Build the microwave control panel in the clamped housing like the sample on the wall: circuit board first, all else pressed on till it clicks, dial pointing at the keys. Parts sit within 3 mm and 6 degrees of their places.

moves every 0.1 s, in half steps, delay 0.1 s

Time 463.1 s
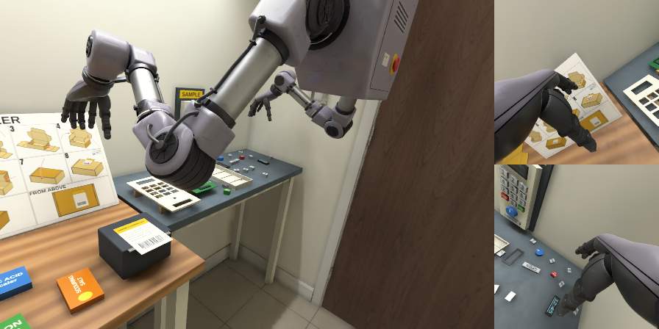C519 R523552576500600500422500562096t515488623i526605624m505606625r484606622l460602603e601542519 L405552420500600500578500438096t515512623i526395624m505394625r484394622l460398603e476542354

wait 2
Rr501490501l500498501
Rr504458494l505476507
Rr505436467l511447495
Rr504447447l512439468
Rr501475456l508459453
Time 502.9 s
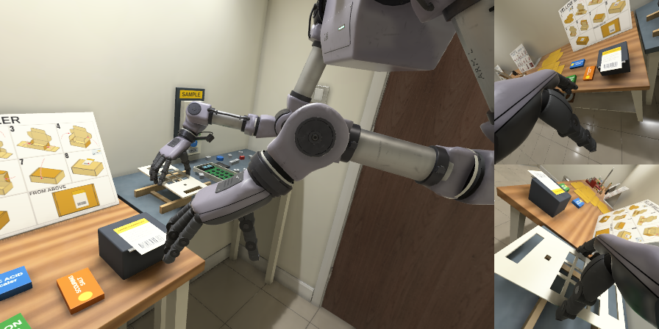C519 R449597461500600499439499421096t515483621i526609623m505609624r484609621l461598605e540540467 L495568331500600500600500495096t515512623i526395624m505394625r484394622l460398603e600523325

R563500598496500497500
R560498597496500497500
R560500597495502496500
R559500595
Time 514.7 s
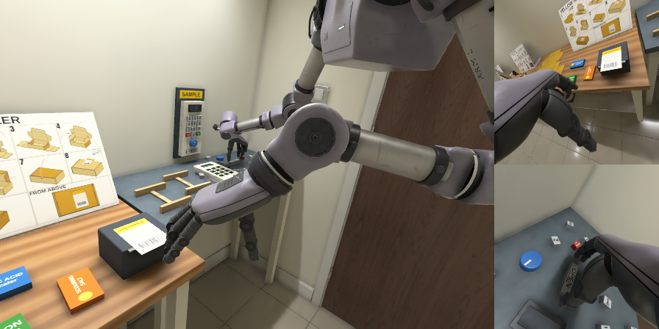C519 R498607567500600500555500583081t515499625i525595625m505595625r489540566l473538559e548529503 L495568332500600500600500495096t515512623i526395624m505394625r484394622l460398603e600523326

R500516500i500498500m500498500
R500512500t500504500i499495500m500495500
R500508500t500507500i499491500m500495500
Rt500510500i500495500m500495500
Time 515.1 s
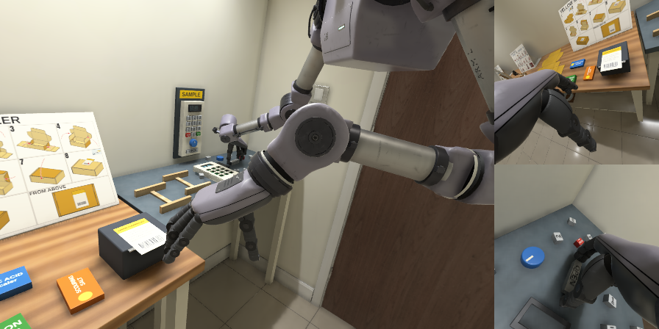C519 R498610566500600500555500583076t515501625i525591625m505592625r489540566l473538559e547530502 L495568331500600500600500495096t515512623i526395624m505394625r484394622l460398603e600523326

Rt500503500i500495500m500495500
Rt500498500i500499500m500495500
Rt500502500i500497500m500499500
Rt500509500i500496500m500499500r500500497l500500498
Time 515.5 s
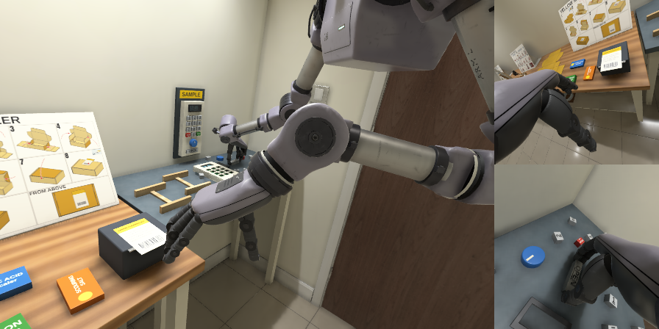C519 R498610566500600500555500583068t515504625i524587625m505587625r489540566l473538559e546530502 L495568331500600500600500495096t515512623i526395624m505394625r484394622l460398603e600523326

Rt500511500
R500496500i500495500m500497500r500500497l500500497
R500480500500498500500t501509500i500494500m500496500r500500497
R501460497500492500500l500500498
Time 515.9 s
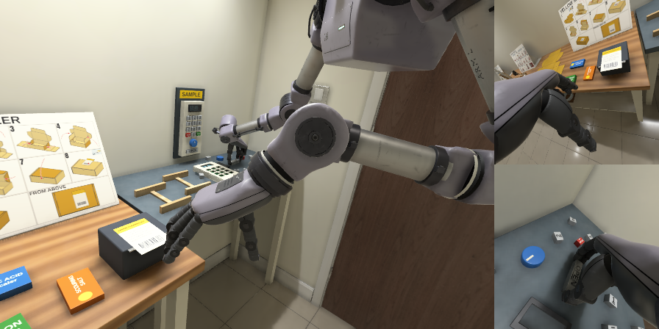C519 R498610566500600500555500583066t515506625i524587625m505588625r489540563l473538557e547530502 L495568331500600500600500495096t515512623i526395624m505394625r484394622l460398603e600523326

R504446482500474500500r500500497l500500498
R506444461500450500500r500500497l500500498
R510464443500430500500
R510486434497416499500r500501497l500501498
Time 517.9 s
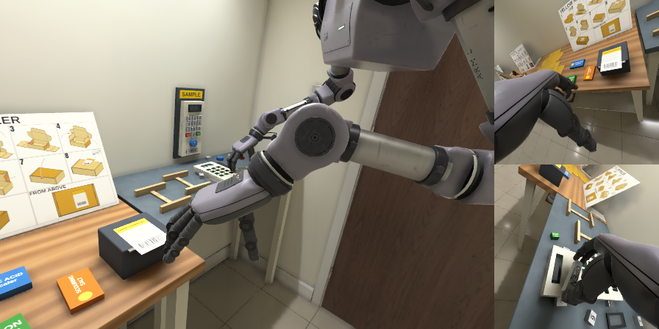C519 R507599505500600501418501442066t515506625i524586625m505587626r488542556l472539551e593505520 L495568332500600500600500495096t515512623i526395624m505394625r484394622l460398603e600523326

R503516476497466499500
R499514489
R500510500
R501508502
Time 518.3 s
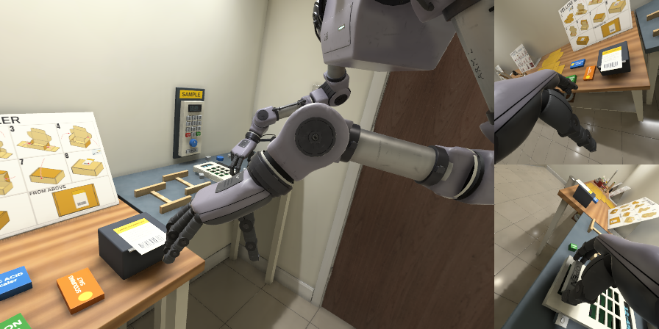C519 R507601499500600500438500422066t515506625i524586625m505587626r488542556l472539551e589511517 L495568332500600500600500495096t515512623i526395624m505394625r484394622l460398603e600523326

hold
hold
hold
R500506500501500502500
R502512499502500504500t501506500i500496500r500501500l500501500
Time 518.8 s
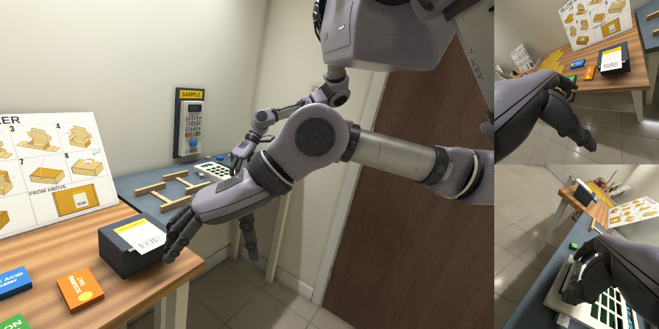C519 R507602499500600500437500422066t515506625i524586625m505587626r488542556l472539551e589511516 L495568332500600500600500495096t515512623i526395624m505394625r484394622l460398603e600523326

R501514497t500502500i500499500m500499500
R500512500t500499500i500501500m500501500r500499500l500499500
R498510501r500499500l500499500
R500508500t500499500i500501500m500501500
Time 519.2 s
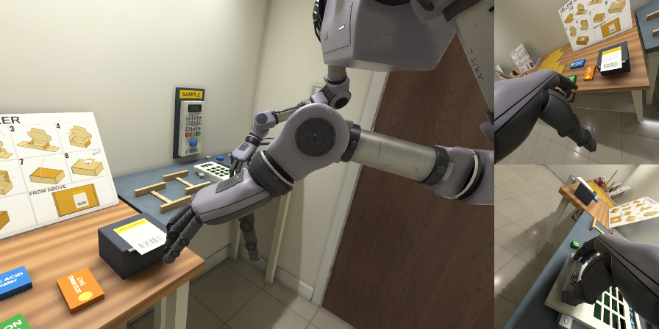C519 R507605499499600500437499422068t515505624i524587625m505588626r488542556l472539551e589514514 L495568331500600500600500495096t515512623i526395624m505394625r484394622l460398603e600523326

R500506500i500501500m500502500
Rt500497500i500503500m500504500
Rt500497500i500503500m500506500
R503502501t500496500
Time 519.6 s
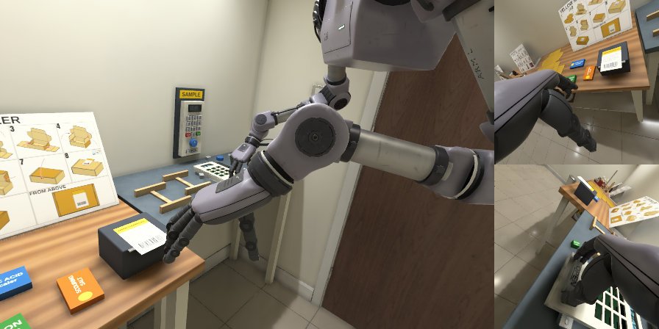C519 R507605499498600500437499422070t515504624i524589625m505588625r488542556l472539551e589514514 L495568332500600500600500495096t515512623i526395624m505394625r484394622l460398603e600523326

R502492499t499496500m500505501
R498482496m500504501
R496484497t500501500i500502500m500501500r500499504l500499503
Rm500498500r500499505l500499505
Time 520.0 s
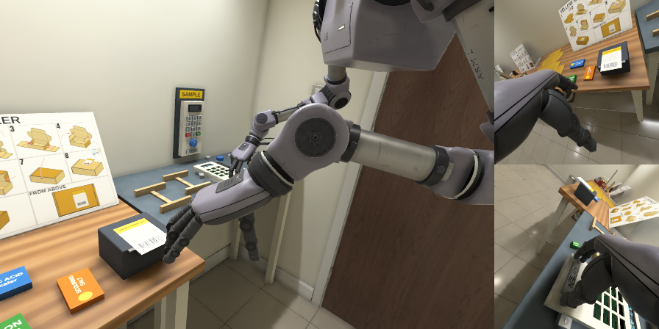C519 R507603499499600501437499422078t515500625i524591625m505595626r488542556l472539551e590512515 L495568332500600500600500495096t515512623i526395624m505394625r484394622l460398603e600523326

Rr500499507l500498505
Rr500499506l500499505
R498500496
R487498484r500500503l500500503
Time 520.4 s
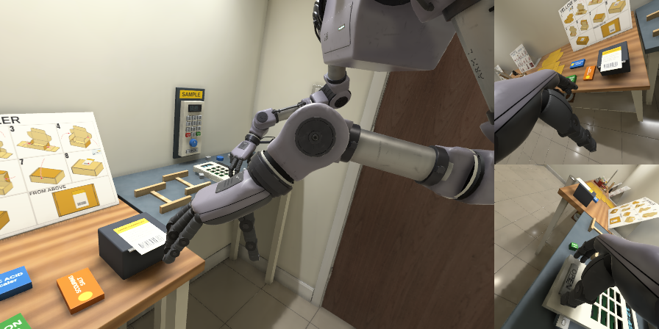C519 R507603499499600500437499422076t515501625i525592625m505593626r489540564l473537557e590512515 L495568332500600500600500495096t515512623i526395624m505394625r484394622l460398603e600523326

R473498471
R467502463499500498500
R470504464
R482510478501500497500
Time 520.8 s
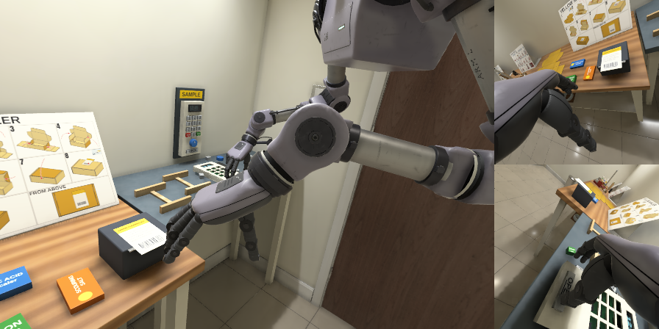C519 R502603493499600500437499422076t515502625i525592625m505593626r489540566l473537560e588518509 L495568331500600500600500495096t515512623i526395624m505394625r484394622l460398603e600523326

R495514491
R501516497
R505520497
Rt499502500
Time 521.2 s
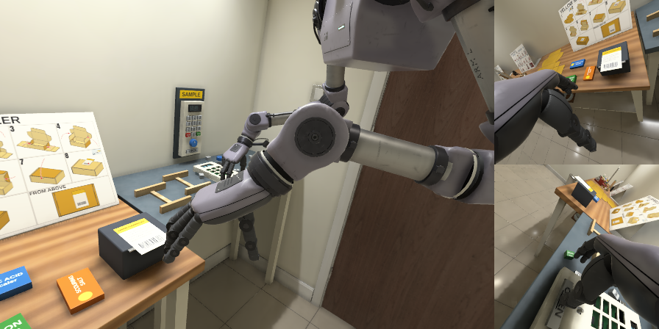C519 R500604490501600501437501422078t516500624i525592625m505593626r489540566l473537560e586523504 L495568332500600500600500495096t515512623i526395624m505394625r484394622l460398603e600523326

hold
R507516501t499504500
Rt500504501
R506512499t500505501
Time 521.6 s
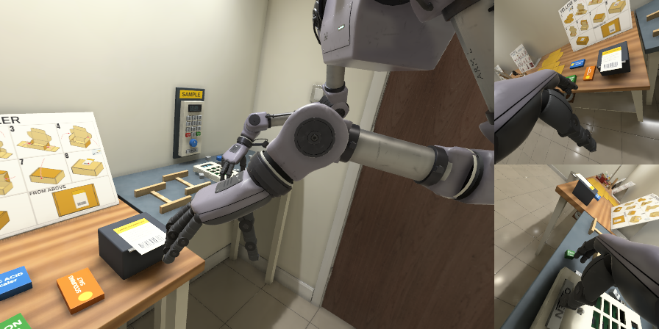C519 R500605490502600503437503422078t515499624i525592625m505593626r489540566l473537560e586524502 L495569332500600500600500495096t515512623i526395624m505394625r484394622l460398603e600523326

R505498502
R503484505t500506501i500498500m500499500
R499472512496506505500t500506500i499494500m500495499
R502466521497516504500t500507500i499491500m500492500
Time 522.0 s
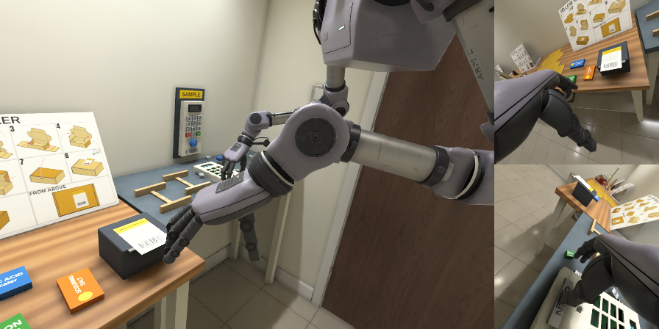C519 R500602491501600501437501422073t515504625i525592625m505592626r489540566l473537560e587522505 L495568331500600500600500495096t515512623i526395624m505394625r484394622l460398603e600523326

R509476547498540501500t500509500i499490500m500490500
R514486574500564500500t500510500i499489500m500489500
R518494590500576500500t500510500i499489500m500489500
R518498594501582502500t500509500i500495500m500495500
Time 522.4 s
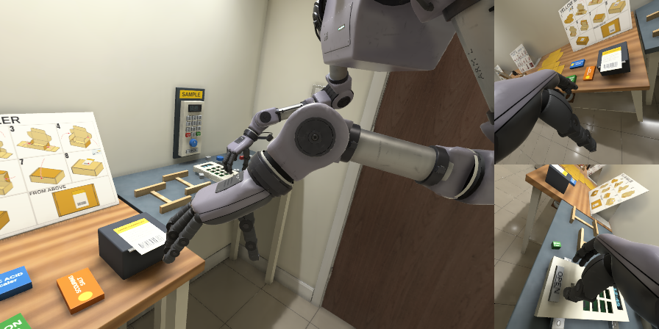C519 R502598503501600500414501449050t515514625i523579625m505580625r489540566l473537560e592512514 L495568332500600500600500495096t515512623i526395624m505394625r484394622l460398603e600523325

R517500593501580502500t500502500i500495500m500495500
R518500586501576502500t500503500m500496500
R518500586503574501500t500502499m500497499
R515502585503574501500t501512498i500494499m500494498r500500498l500501498
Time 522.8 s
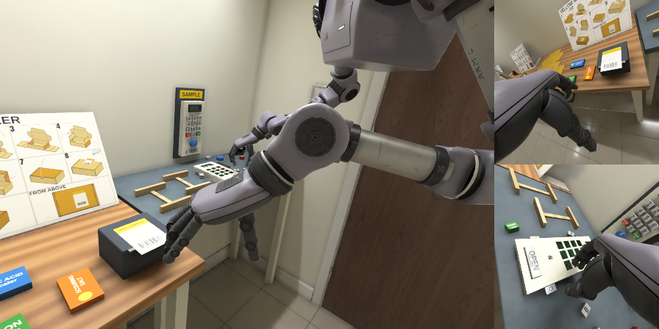C519 R506597522501600499400501504038t515520625i523573625m505573625r489540566l473537560e597505517 L495568332500600500600500495096t515512623i526395624m505394625r484394622l460398603e600523325

R514502587503576501500t500501500i500499500m500499500r500500501l500501500
R517502593503580501500t500506499i500497499m500497499r500500499l500500499
R518502603503586501500t500495501i500502501m500502501r500500501l500500501
R518500608503588501500
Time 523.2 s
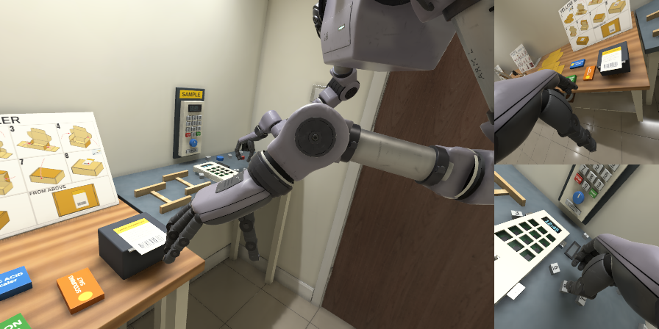C519 R510598545501600499424502565029t515526624i523570625m505570624r489540566l473538559e596504519 L495568331500600500600500495096t515512623i526395624m505394625r484394622l460398603e600523325

R519500605503582501500l500500501
R519500605504560500500i500501500
R520500607504536498500
R520500607502516499500
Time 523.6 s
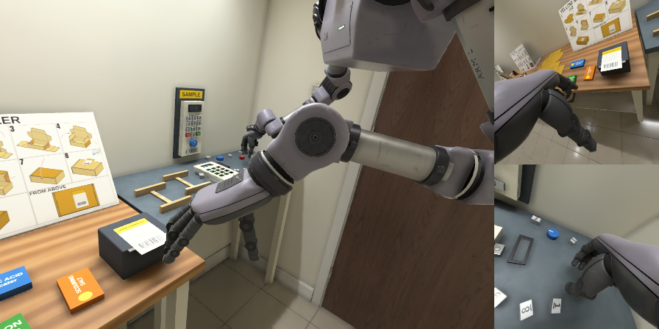C519 R514598564500600499457501590035t515522625i523572626m505572625r489540566l473538560e591504522 L495568331500600500600500495096t515512623i526395624m505394625r484394622l460398603e600523326

R519502605
R520512602502502499500
R519520596
R514528574
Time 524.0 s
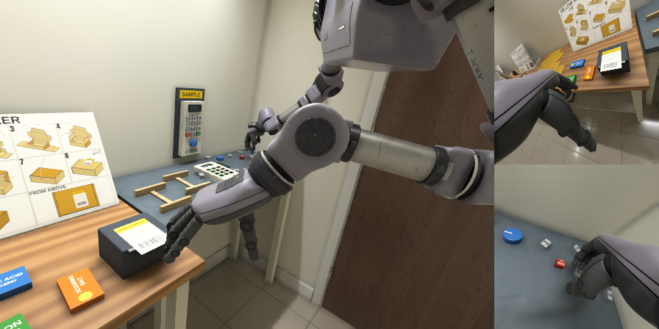C519 R518599587500600499461501592035t515522625i523572626m505572625r489540566l473538560e584503526 L495568332500600500600500495096t515512623i526395624m505394625r484394622l460398603e600523326

R511532551
R505526522
R501518506
R500510500
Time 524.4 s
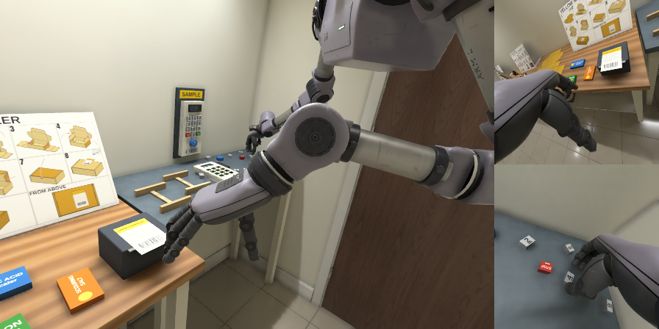C519 R520605596500600499461501592035t515522625i523572626m505572625r489540566l473538560e575511523 L495568331500600500600500495096t515512623i526395624m505394625r484394622l460398603e600523326

R500506500
hold
hold
R500502500
hold
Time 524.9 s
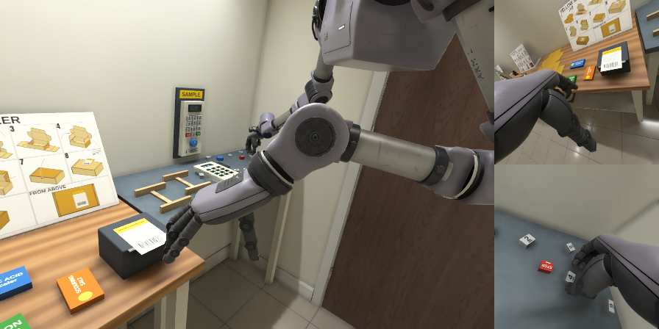C519 R520606596500600500461500592035t515522625i523572626m505572625r489540566l473538560e574512522 L495568332500600500600500495096t515512623i526395624m505394625r484394622l460398603e600523326

hold
hold
R502506499500498500500
R502512499
R501516497500498500500
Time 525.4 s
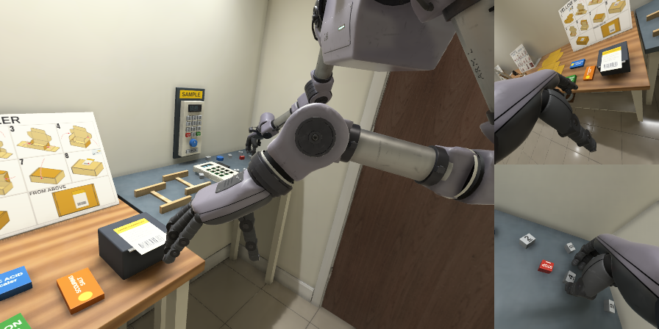C519 R520606596500600500461500592035t515522625i523572626m505572625r489540566l473538560e573513522 L495568332500600500600500495096t515512623i526395624m505394625r484394622l460398603e600523326

R500516500t500503500i500497500m500499500
R500512500t500506500i499494500m500495500
R500506500m500492500
Rt500505500i499494500m500495500
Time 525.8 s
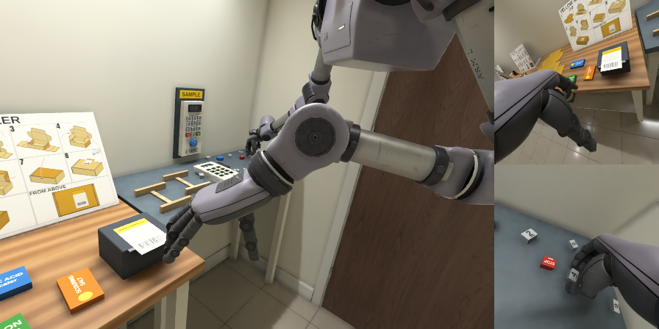C519 R520610596500600500460500592028t515525625i522568626m505569625r489540566l473538560e571516520 L495568331500600500600500495096t515512623i526395624m505394625r484394622l460398603e600523326

Rt500505500i499494500m500495500
Rm500496500
Rt500503499i500498499m500499500
R500498500t501507498i500497499m500498499r500500497l500500498
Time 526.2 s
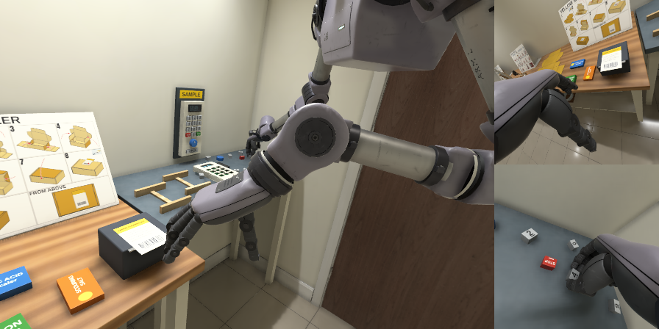C519 R520610596500600500460500592021t515528625i522564626m505564626r489540566l473538560e570516520 L495568332500600500600500495096t515512623i526395624m505394625r484394622l460398603e600523326

R500484500i500497498
R497464495500504500500t501509498i500495499m500496499r500500497l500500497
R483446473500512500500r500500497
R468440442500520500500r500500497l500500498
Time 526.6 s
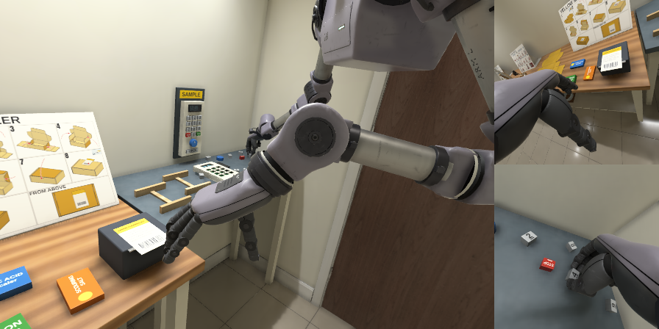C519 R519604595501600500462500593020t515529624i522564626m505564625r489540563l473538557e577510523 L495568332500600500600500495096t515512623i526395624m505394625r484394622l460398603e600523326

R455458415500530500500t500508498l500500498
R446480397498538501500r500500497l500500498
R442498390498540501500
R440500389500542500500t501508498m500496498r500501498l500501498
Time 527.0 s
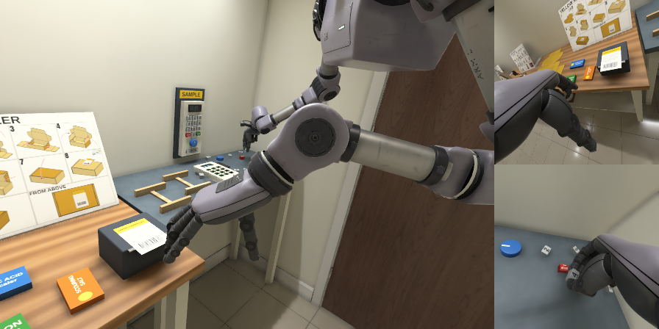C519 R511597579500600500481500598020t515529624i522564626m505564626r489540560l473538555e581508523 L495569332500600500600500495096t515512623i526395624m505394625r484394622l460398603e600523326

R441500391500542500500
R441502391497540499500
R440502389497540499500r500501499l500501499
R438502386500542500500
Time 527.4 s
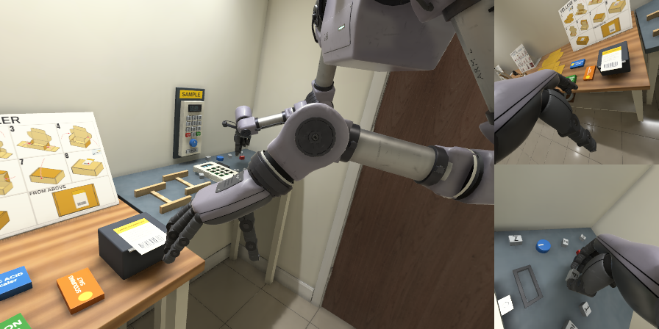C519 R499597556500600500512500599020t515529624i522564626m505564625r488541558l473539553e572525507 L495568332500600500600500495096t515512623i526395624m505394625r484394622l460398603e600523326

R440502389500542500500
R440502389499540498500
R441504391499540498500
R443510396499538498500
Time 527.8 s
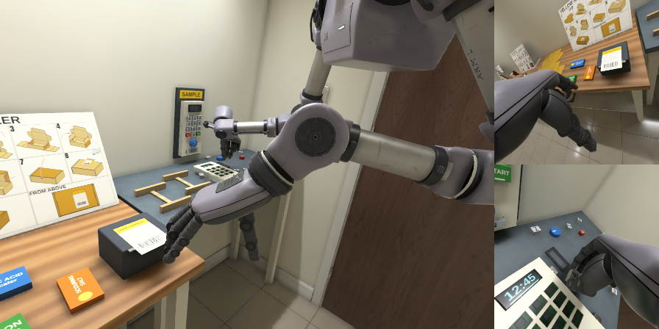C519 R485597530500600500545500589020t515529624i522564626m505564625r488542557l472539553e549539481 L495568331500600500600500495096t515512623i526395624m505394625r484394622l460398603e600523326

R455516419499530498500
R470518448500520500500
R487516475498510501500
R495514491
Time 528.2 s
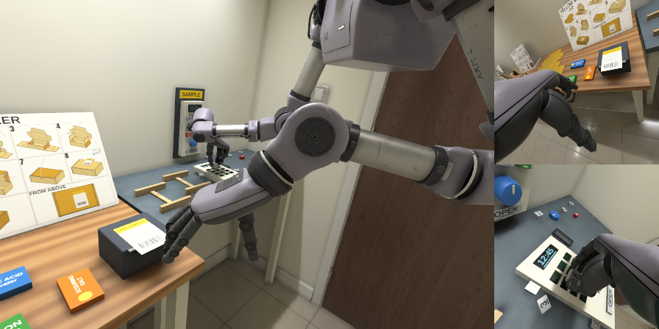C519 R477600515500600500561499579020t515529624i522564626m505564625r488542557l472539553e539539471 L495568331500600500600500495096t515512623i526395624m505394625r484394622l460398603e600523326

R500510500
R500506500500500500500
hold
hold
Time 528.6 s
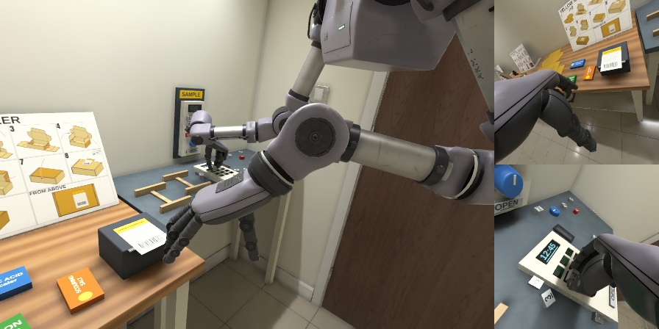C519 R476602514500600500562500578020t515529624i522564626m505564625r488542557l472539553e537539471 L495568331500600500600500495096t515512623i526395624m505394625r484394622l460398603e600523326

hold
R501506502
R501510502501498497500t501506499i500496499m500497499
R501512502t500502500i500499500m500499500
R500512500t500499500i500501500m500501500
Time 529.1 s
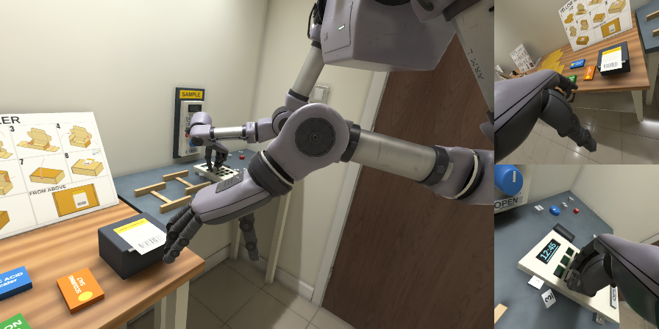C519 R476603514501600500562500579020t515529624i522564626m505564625r488542557l472539553e537539471 L495568332500600500600500495096t515512623i526395624m505394625r484394622l460398603e600523326

R500512500
R500512500t500499500i500501500m500501500
Ri500501500m500501500
Rt501497500i500504500m500503500
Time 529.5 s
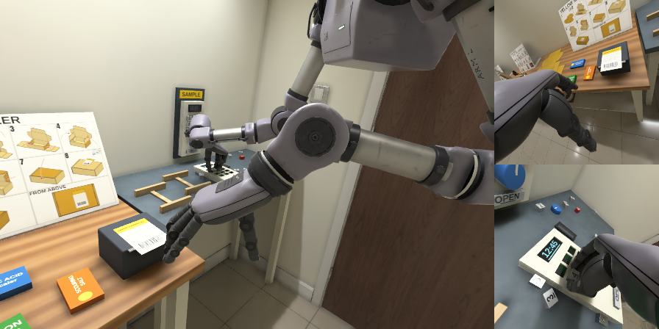C519 R476605515501600500561499579023t514527624i522565626m505565625r488542557l472539553e536539470 L495568332500600500600500495096t515512623i526395624m505394625r484394622l460398603e600523326

Rt501495500i501506500m500504500
R502504499t502494500
R502494499t502494500i501506500
R503484501t501494500
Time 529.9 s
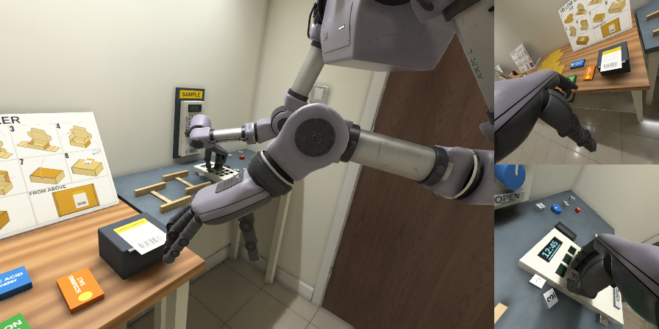C519 R476605515501600500561499579027t515526624i522568625m505569625r488542557l472539553e537539470 L495569332500600500600500495096t515512623i526395624m505394625r484394622l460398603e600523326

R501484502t500499500r500499503l500499502
Rt499502500i500499500r500499505l500499504
Rt499503500i500498500r500499506l500499505
Rr500499505l500499504
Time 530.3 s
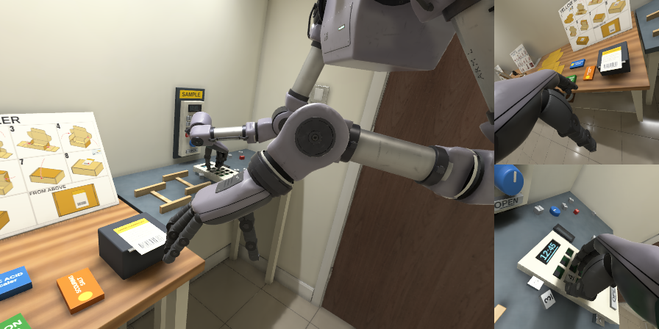C519 R477603515501600500561499579034t516521624i523572625m505569625r488541560l473539554e537539471 L495568332500600500600500495096t515512623i526395624m505394625r484394622l460398603e600523326

R502500504t500502500r500499504l500499503
R512500514i500499500
R524502524499500503500
R521508518
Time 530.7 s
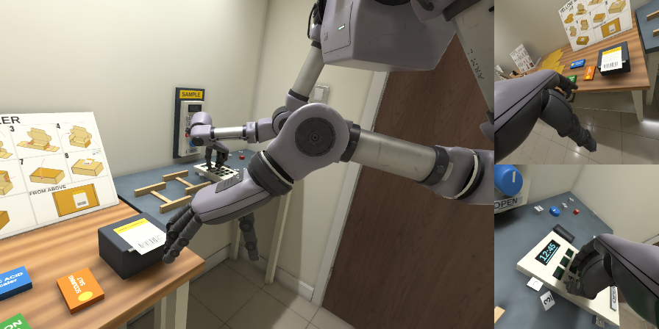C519 R478603516501600500561499579030t515524624i523570625m505569625r489540565l473537559e540539473 L495568331500600500600500495096t515512623i526395624m505394625r484394622l460398603e600523326

R511514508
R504516498
R505520497
R507520496
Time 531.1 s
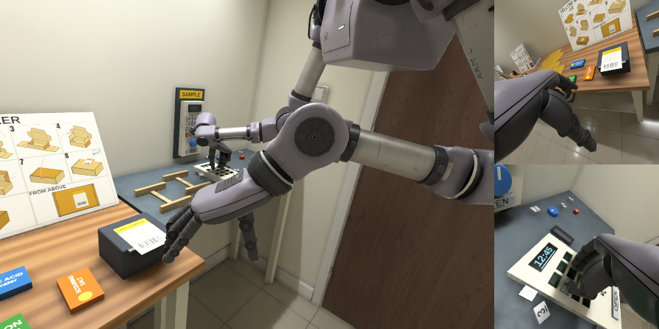C519 R480604518499600500561501579030t514524624i522569625m505569625r489540566l473537559e541539474 L495568332500600500600500495096t515512623i526395624m505394625r484394622l460398603e600523326

Rt502500501
hold
Rt503500502
R507516496t504500502
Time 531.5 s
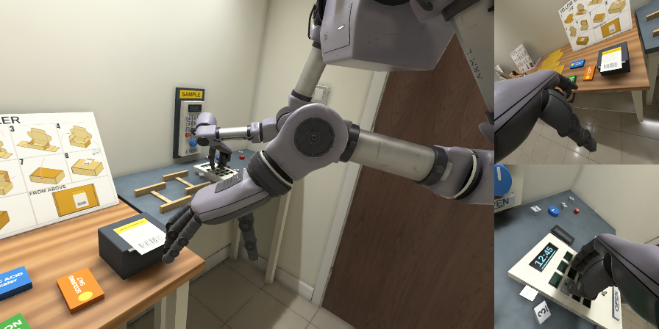C519 R480604518498600499561502579030t513525624i522569625m505569625r489540566l473537559e542539474 L495569332500600500600500495096t515512623i526395624m505394625r484394622l460398603e600523326

R505504497
R503490496t504500501
R499480498503496496500
R498476496504488498500t500500499
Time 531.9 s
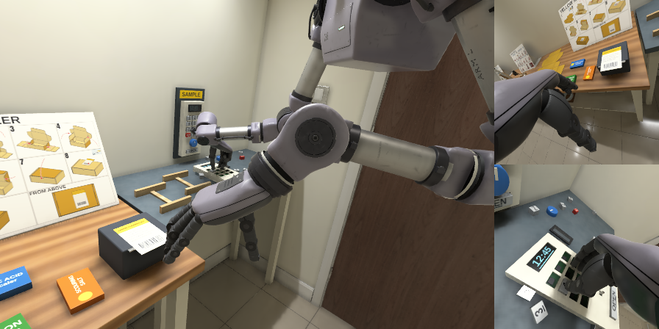C519 R480602518499600499561501579030t517525625i522569625m505569625r489540566l473537559e542539474 L495568331500600500600500495096t515512623i526395624m505394625r484394622l460398603e600523326

R504486486502468499500t498500499
R509494475500444500500
R513498468500428500500
R514498466500420500500
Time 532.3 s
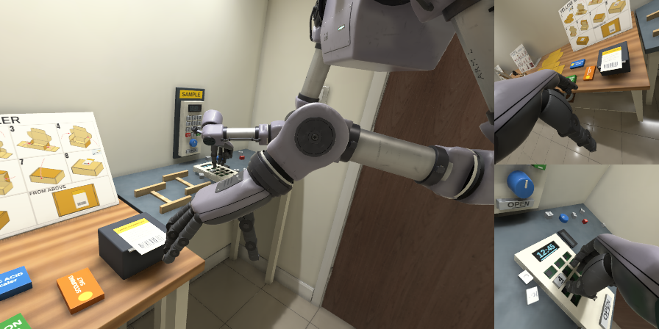C519 R481599514500600500528500596030t515525624i522569625m505569625r489540566l473537559e554541470 L495568331500600500600500495096t515512623i526395624m505394625r484394622l460398603e600523326

R514500466500416500500
R512502467500416500500
R514500466498416501500
R513500464498414501500
